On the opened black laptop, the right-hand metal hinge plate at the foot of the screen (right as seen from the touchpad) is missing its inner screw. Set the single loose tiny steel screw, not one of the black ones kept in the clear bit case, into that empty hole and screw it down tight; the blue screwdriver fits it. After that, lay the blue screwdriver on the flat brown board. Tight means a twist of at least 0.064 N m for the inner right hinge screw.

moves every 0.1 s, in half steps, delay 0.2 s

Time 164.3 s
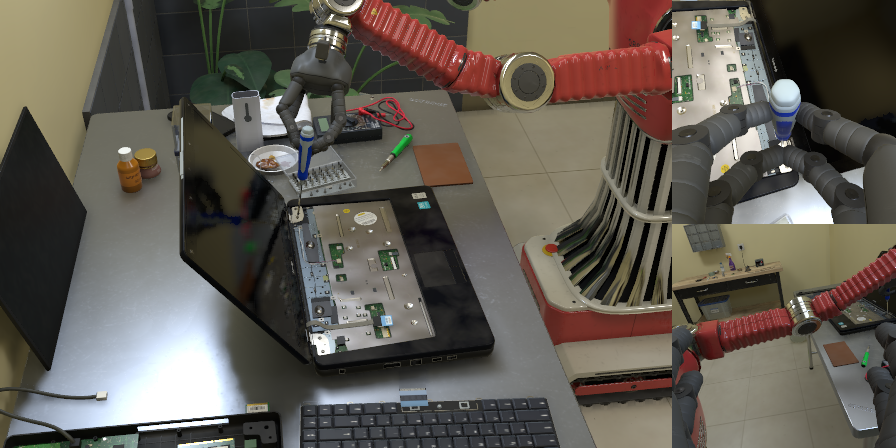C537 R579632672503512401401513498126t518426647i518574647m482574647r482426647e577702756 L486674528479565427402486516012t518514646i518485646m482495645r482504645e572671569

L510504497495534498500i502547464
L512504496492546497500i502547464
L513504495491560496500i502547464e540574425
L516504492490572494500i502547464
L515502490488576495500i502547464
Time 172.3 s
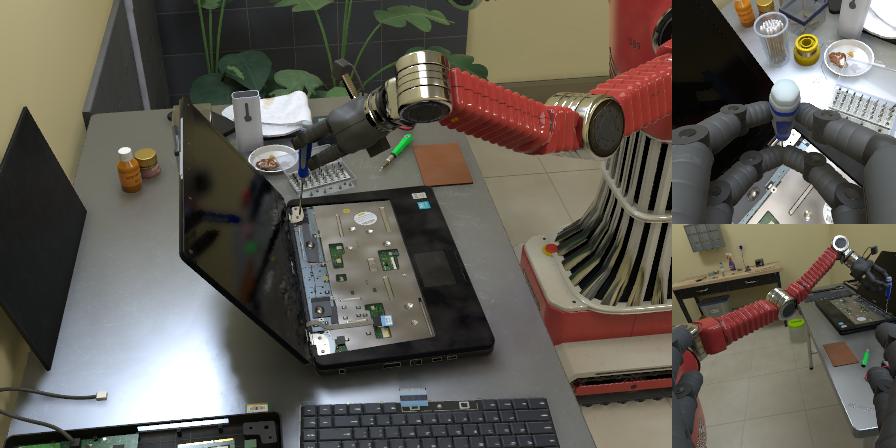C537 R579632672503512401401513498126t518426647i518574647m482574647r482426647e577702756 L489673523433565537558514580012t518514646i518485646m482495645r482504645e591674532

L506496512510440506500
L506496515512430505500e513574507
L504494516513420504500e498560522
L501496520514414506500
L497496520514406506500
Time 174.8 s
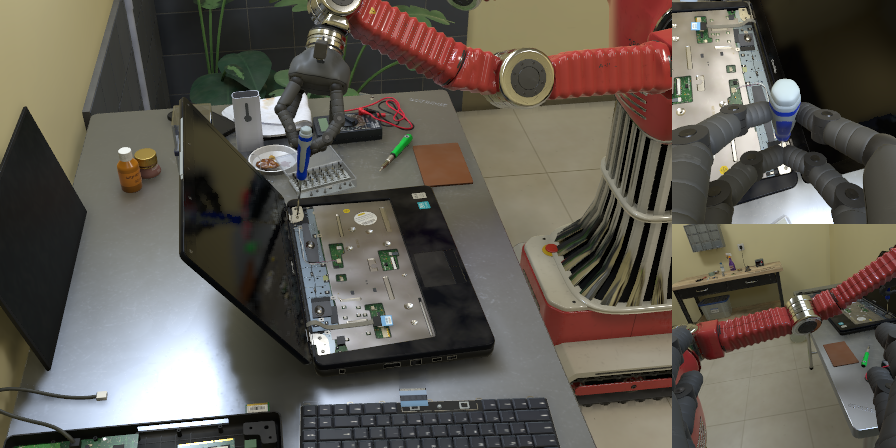C537 R579632672503512401401513498126t518426647i518574647m482574647r482426647e577702756 L486674527480565427402486514012t518514646i518485646m482495645r482504645e572670570

L511502499495534498500
L512500498494546497500
L512502496491560496500
L514502493489570497500e548570419
L514500493488574495500
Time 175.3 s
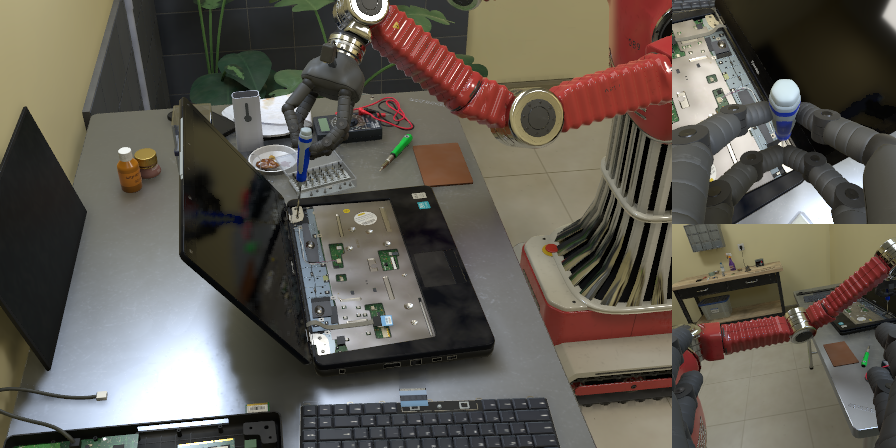C537 R579632672503512401401513498126t518426647i518574647m482574647r482426647e577702756 L487674528453561436416490553012t519514645i518485646m482495645r482504645e578687557

L513500491488576495500
L511500490488576495500
L509500486488576495500
L508498485490578494500
L506498486490578494500e537490449
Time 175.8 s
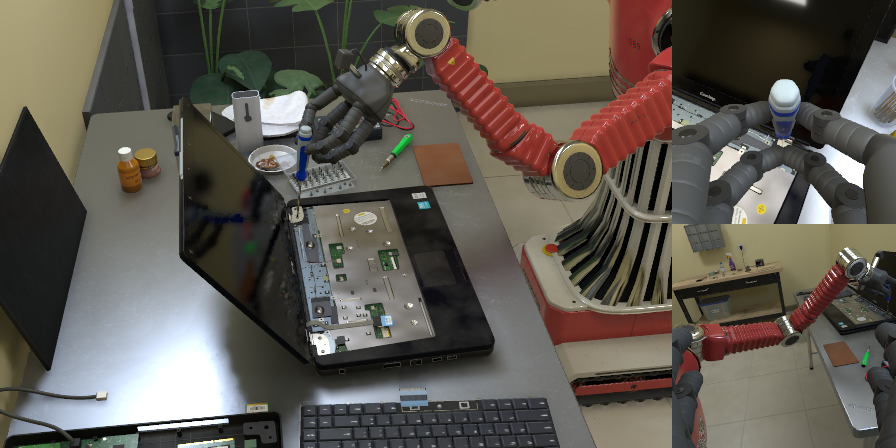C537 R579632672504512401401513498126t518426647i518574647m482574647r482426647e577702756 L489675526424559472467502594012t519514646i518485646m482495645r482504645e591697540

L503498485489576497500
L501498484489576497500i501547464
L497498486490576494500i501547464
L496498484490576494500i501547464
L495498487491566496500i501547464
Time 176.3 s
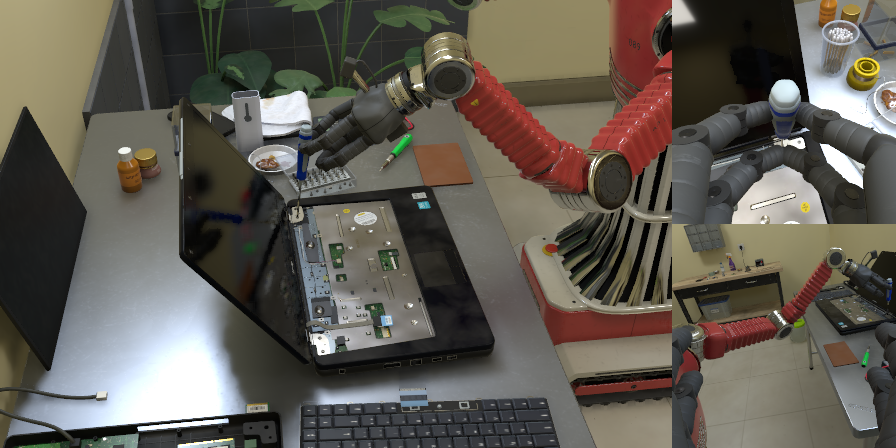C537 R579632672503512401401513498126t518426647i518574647m482574647r482426647e577702756 L490675524423562515527511596012t519514646i518485646m482495645r482504645e596691531

L496498488492556497500i501547464
L496498493492540497500i501547464
L499496494495528498500i501547465
L499492498497516499500i501547464
L502488499i501547464
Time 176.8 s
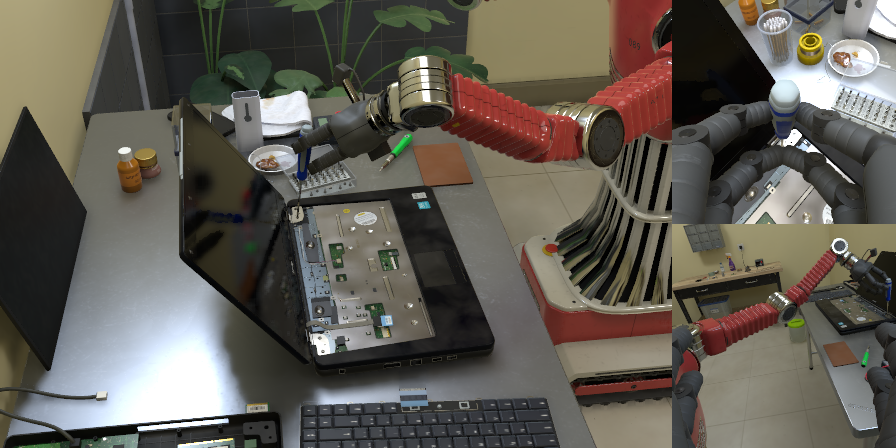C537 R579632672503512401401513498126t518426647i518574647m482574647r482426647e577702756 L489674523438565544568515572012t518514646i518485646m482495645r482504645e590671534

L503486501500494500500i501547464
L505488502500486500500i501547464
L506494503503474501500i501547464
L505494506505462502500i501547464
L506494508509448504500i501547464
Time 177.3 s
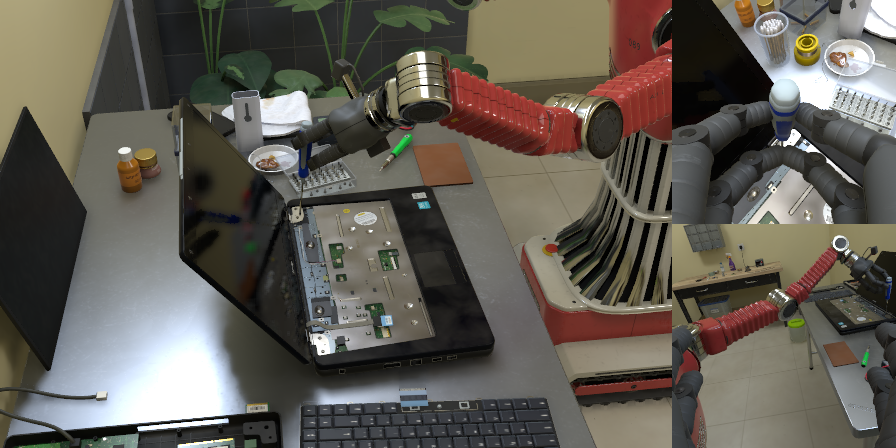C537 R579632672503512401401513498126t518426647i518574647m482574647r482426647e577702756 L489673523435565539561515578012t518514646i518485646m482495645r482504645e591675533

L506494512512438505500i501547464
L507496514512432505500i501547464
L503496519512424505500i501547464
L501496520513416504500i501547464
L497498520516408505500i501547464
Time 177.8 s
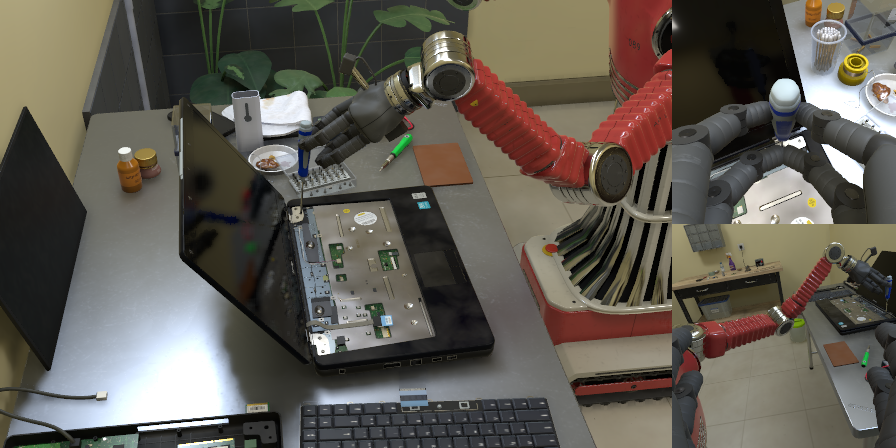C537 R579632672503512401401513498126t518426647i518574647m482574647r482426647e577702756 L490672524420561503510508599012t518514646i518485646m482495645r482504645e596693531

L493498517517398507500i501547464
L490496516517394507500i501547464e438478575
L488494515517394507500i501547464e430452591
L486494512514402506500i501547464e433436596
L488494511511418503500i501547464e443428590
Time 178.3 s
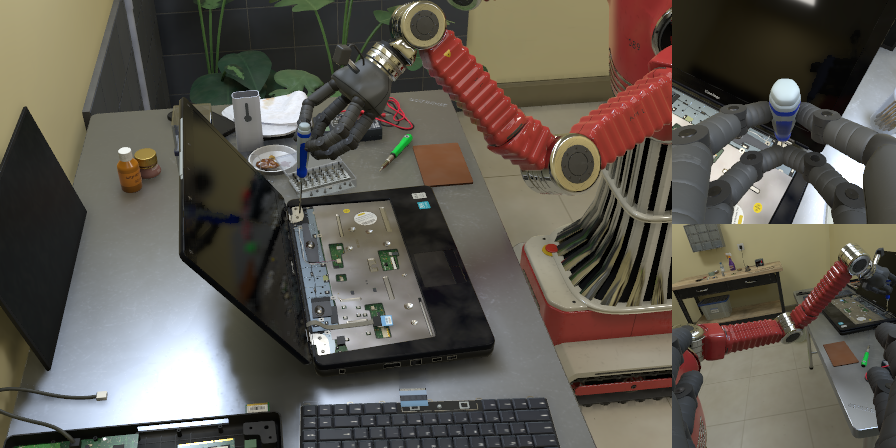C537 R579632672503512401401513498126t518426647i518574647m482574647r482426647e577702756 L488673527446561442423491563012t518514646i518485646m482495645r482504645e584691547

L491498505510432502500i501547464
L492498502508444503500i501547464
L495496503505458502500i501547464
L498498501503476501500i501547464
L501498502503490501500i501547464
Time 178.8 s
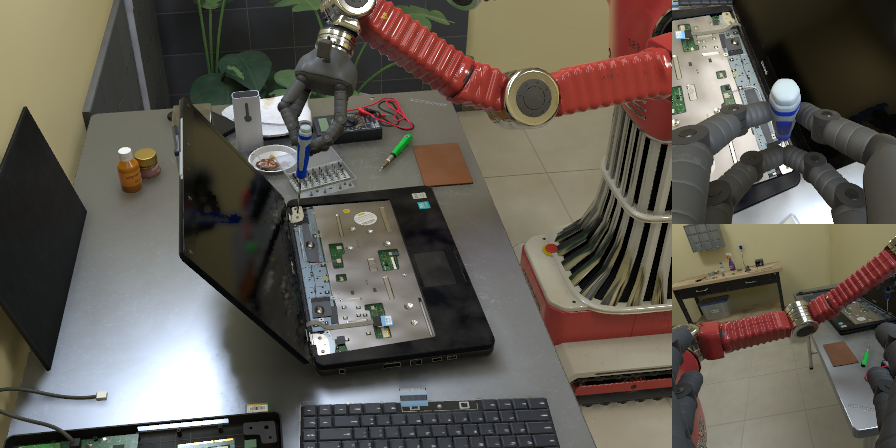C537 R579632672503512401401513498126t518426647i518574647m482574647r482426647e577702756 L486673528479565427402486516012t518514646i518485646m482495645r482504645e573672567

Li502547464
L502496499500500500500i502547464
Li502547464
Li502547464
Li502547464
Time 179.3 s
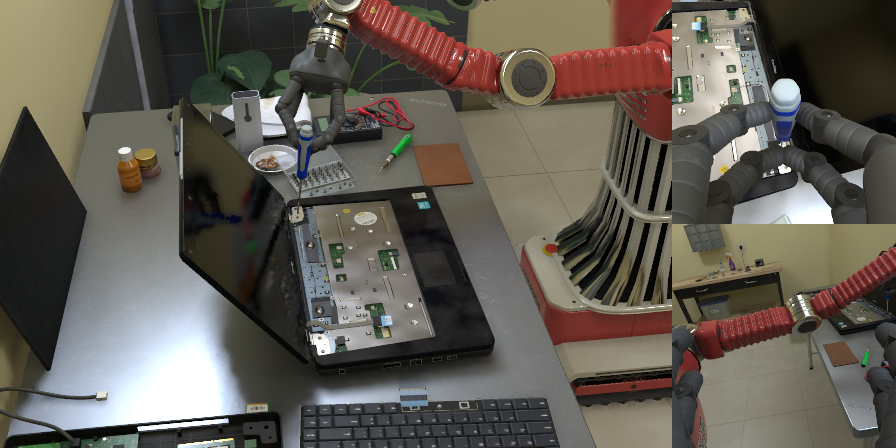C537 R579632672503512401401513498126t518426647i518574647m482574647r482426647e577702756 L486673528480565427402486514012t518514646i518485646m482495645r482504645e572669569

L502498499i502547464
L501502497i502547464
L501504497500502500500i502547464
L502504499500510500500i502547464
L504502500497520499500i502547464
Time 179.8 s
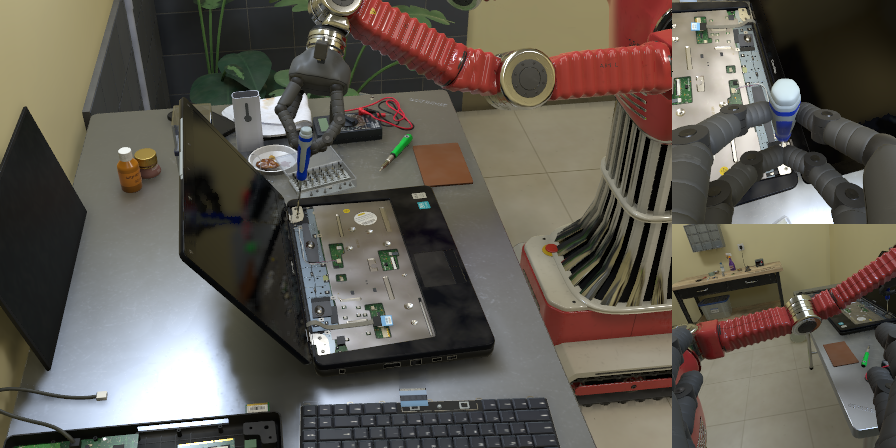C537 R579632672503512401401513498126t518426647i518574647m482574647r482426647e577702756 L486674527480565427402486515012t518514646i518485646m482495645r482504645e572670569

L509500500495532498500i502547464
L512502498492544497500i502547464
L513502495492558497500i502547464e538574426
L515502494491568496500i502547464e548568419
L514502493488574495500i502547464e551556421
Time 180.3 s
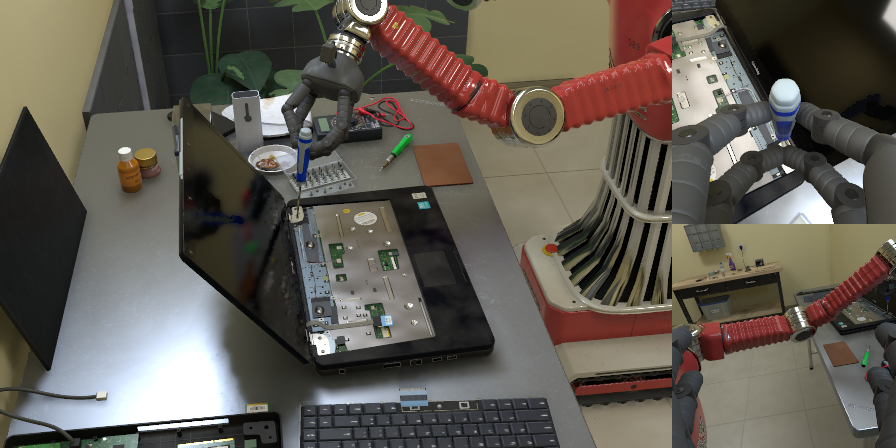C537 R579632672503512401401513498126t518426647i518574647m482574647r482426647e577702756 L487674527457562434412489547012t519514646i518485646m482495645r482504645e578686556

L513500491488578495500i502547464e556546426
L511500487488578495500i502547464e554532431
L510500488488576495500i502547464e549518438
L507500487488576495500i502547464e544508446
L504498487488576495500i502547464e537496454
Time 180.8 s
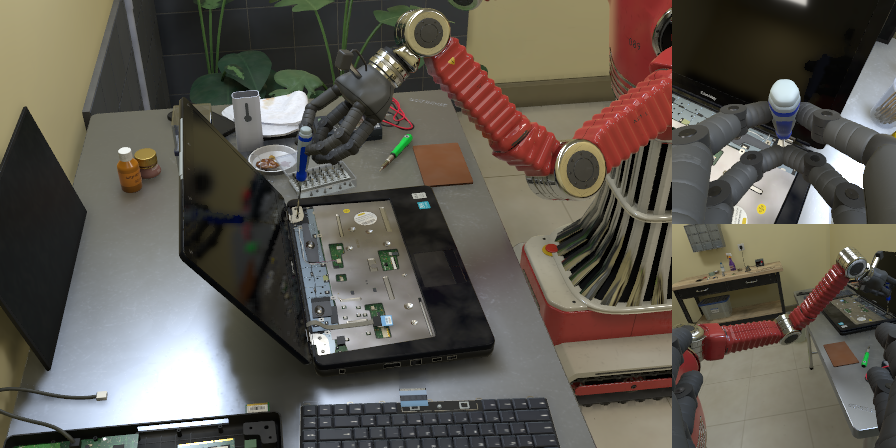C537 R579632672504512401401513498126t518426647i518574647m482574647r482426647e577702756 L489675526426559467459500591012t519514645i518485646m482495645r482504645e592696538

L502498486491576496500i502547464
L501498484491576496500i502547464
L498498483490578494500i502547464
L497498486488574495500i502547464
L496498488491566496500i502547464
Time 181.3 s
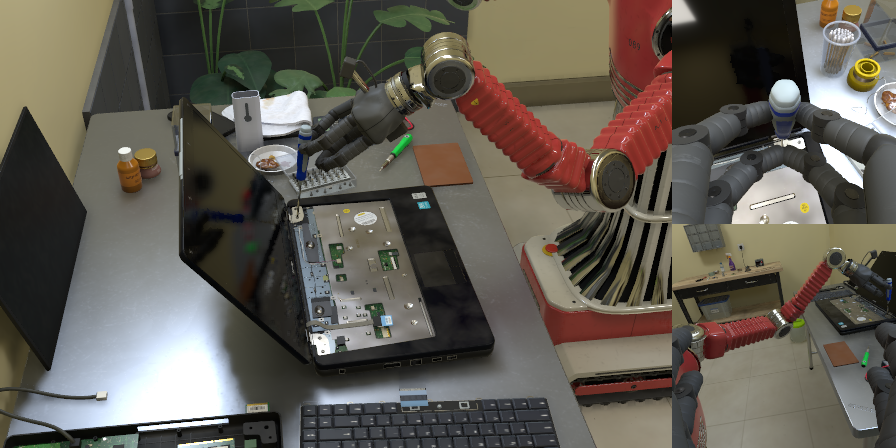C537 R579632672503512401401513498126t518426647i518574647m482574647r482426647e577702756 L489675524422561515526510596012t519514646i518485646m482495645r482504645e597691530

L496498488492556497500i502547464
L495498491494544497500i502547464
L497498495495532498500i502547464
L501492497497516499500i502547464
L502488499497504499500i502547464
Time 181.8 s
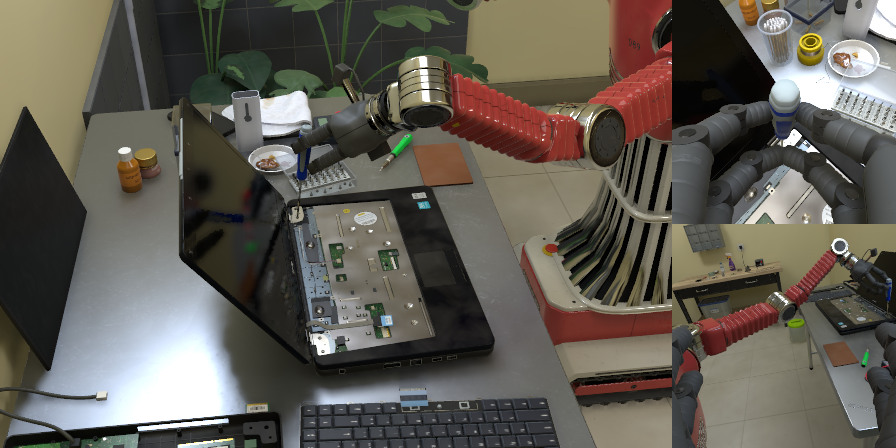C537 R579632672503512401401513498126t518426647i518574647m482574647r482426647e577702756 L489674523438565545568515572012t519514646i518485646m482495645r482504645e590671534

L502486499498494501500i502547464
L505488502500488500500i502547464
L505494502503476501500i502547464
L505494506505464502500i502547464
L507496510508452503500i502547464
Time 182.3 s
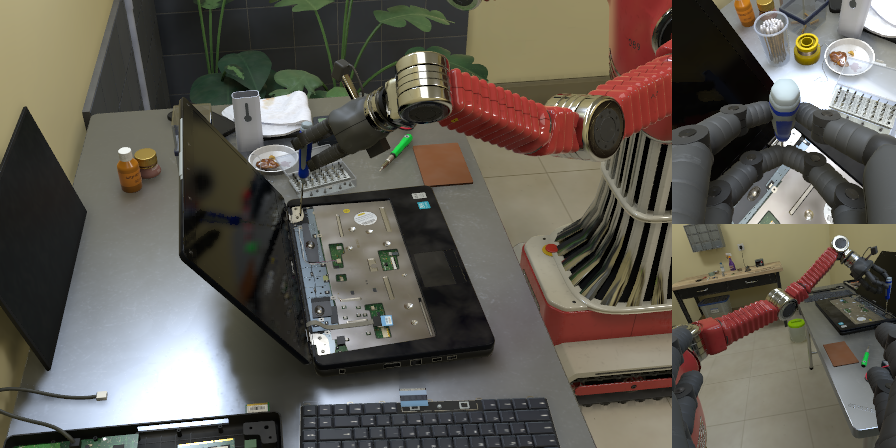C537 R579632672503512401401513498126t518426647i518574647m482574647r482426647e577702756 L489673522435565539562515577012t518514646i518485646m482495645r482504645e591674533

L508494511512442505500i502547464
L506496515512434505500i502547464e513572504
L504496516512422505500i502547464e501564520
L502496517514416506500i502547464
L499496519516408505500i502547464
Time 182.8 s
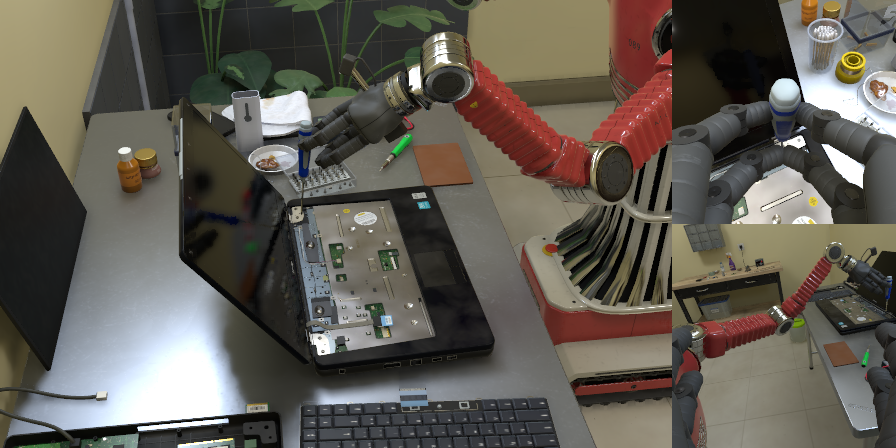C537 R579632672503512401401513498126t518426647i518574647m482574647r482426647e577702756 L490673525420560499504507600012t518514646i518485646m482495645r482504645e596693532

L493496517516400505500i502547464
L490496519517392507500i502547464
L486496516517392507500i502547464
L487494514514398506500i502547464
L488494511511414503500i502547464e446424587
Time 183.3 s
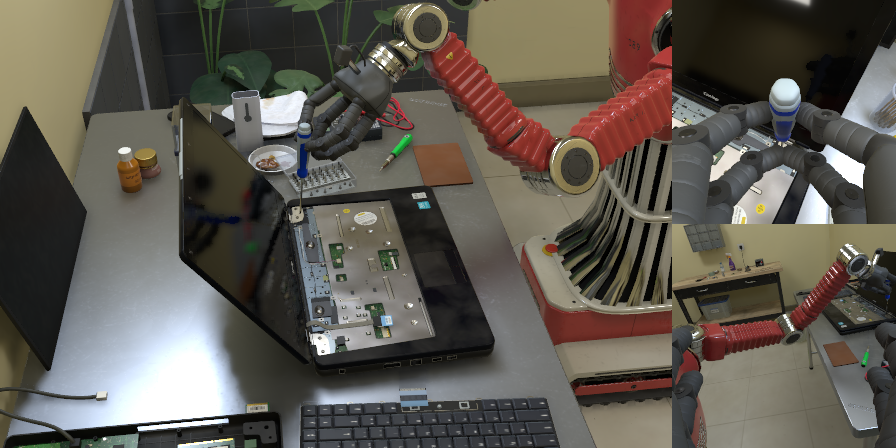C537 R579632672503512401401513498126t518426647i518574647m482574647r482426647e577702756 L488673527444561444425491565012t518514646i518485646m482495645r482504645e583692548

L490496507510430502500i502547464
L492496502508444503500i502547464
L493498504506456503500i502547464
L496498502503474501500i502547464
L501498502502490499500i502547464
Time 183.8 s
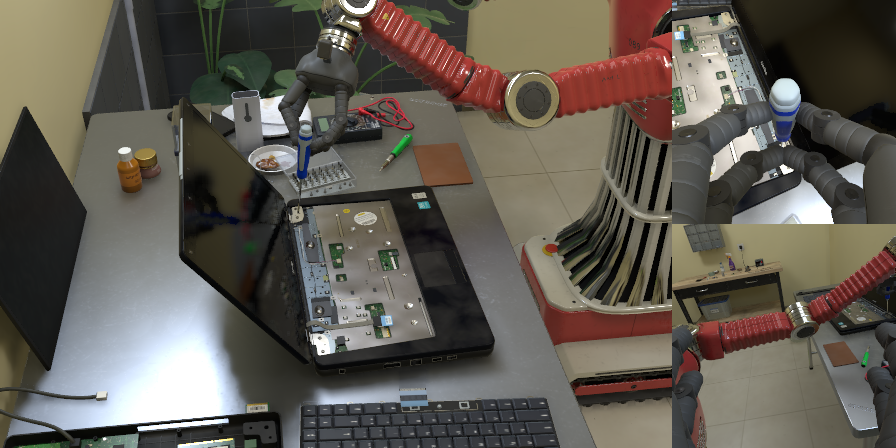C537 R579632672503512401401513498126t518426647i518574647m482574647r482426647e577702756 L486673527477564427403486519012t518514646i518485646m482495645r482504645e573673567

L503496501500498500500i502547464
L502496499i502547464
Li502547464
L501498497i502547464
L501498497i502547464
